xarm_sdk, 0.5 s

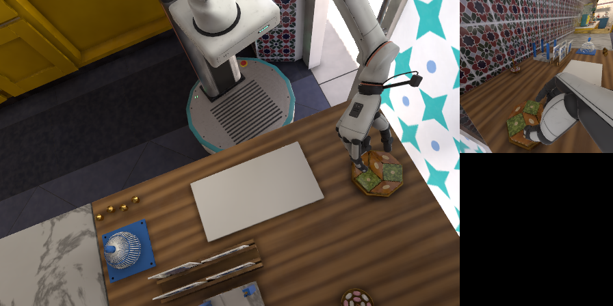R 748 96 92, 64 4 -77, 7 -100 0, 46, tips 21 20 177, 21 112 178, 9 62 106, -14 57 94, -31 56 84. Base. Camera 831 -281 1011, -37 4 -93, 55 81 -18
arm.set_servo_cartesian([748.1, 96.4, 92.3, 179.8, -39.8, 4.0])
arm.set_gripper_position(288)
arm.move_thumb(20.7, 19.7, 176.8)
arm.move_index(20.9, 112.3, 178.0)
arm.move_middle(9.2, 62.0, 105.6)
arm.move_ring(-13.8, 56.7, 93.9)
arm.move_little(-30.7, 55.6, 84.1)
base.move(0.0, 0.0, 0.0)

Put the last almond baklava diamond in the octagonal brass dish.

arm.set_servo_cartesian([692.0, 72.5, 146.8, 179.9, -39.7, 4.1])
arm.set_gripper_position(247)
arm.move_thumb(21.2, 24.5, 176.7)
arm.move_index(21.0, 109.0, 177.8)
arm.move_middle(9.2, 62.1, 105.2)
arm.move_ring(-13.9, 56.6, 94.0)
arm.move_little(-30.5, 55.6, 84.2)
base.move(0.0, -0.1, 0.0)
